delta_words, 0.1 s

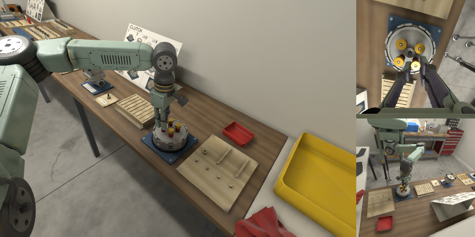R -19 442 476, 1 100 0, -49 0 -87, 20. Base. Camera 547, 5 66 75, 100 -8 0

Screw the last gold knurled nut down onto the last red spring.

R right 0 cw 31 close 4 B500500500
